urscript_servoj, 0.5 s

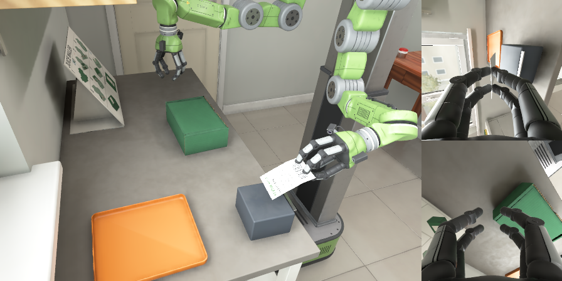R joints -4 14 69 25 129 137 -5, 597 -161 1033, 1 0 -100, -74 68 0, 30, tips 18 -23 146, 18 23 147, -18 23 147, -18 -23 147. L joints 72 -25 25 107 98 -100 -38, 400 436 1025, 94 -6 -34, -34 2 -94, 0, tips 19 4 146, 18 -8 146, -18 -5 146, -18 6 146. Torso joints 789. Base. Camera 814 882 1506, -28 -75 -59, -94 33 3
servoj([-0.0685, 0.2515, 1.1977, 0.4292, 2.2455, 2.3856, -0.0868]) # right
rq_move(195) # right
set_thumb([0.018, -0.023, 0.146]) # right
set_index([0.018, 0.023, 0.147]) # right
set_middle([-0.018, 0.023, 0.147]) # right
set_ring([-0.018, -0.023, 0.147]) # right
servoj([1.2581, -0.4366, 0.4359, 1.8721, 1.7033, -1.7460, -0.6665]) # left
rq_move(255) # left
set_thumb([0.019, 0.004, 0.146]) # left
set_index([0.018, -0.008, 0.146]) # left
set_middle([-0.018, -0.005, 0.146]) # left
set_ring([-0.018, 0.006, 0.146]) # left
set_torso([0.789])
set_base([0.000, 0.000, 0.0000])

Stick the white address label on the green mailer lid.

set_ring([-0.018, -0.024, 0.147]) # right
servoj([1.1909, -0.4621, 0.4371, 1.9055, 1.6504, -1.6753, -0.6633]) # left
set_thumb([0.019, -0.003, 0.142]) # left
set_index([0.018, 0.004, 0.140]) # left
set_middle([-0.018, 0.008, 0.140]) # left
set_ring([-0.018, -0.005, 0.140]) # left
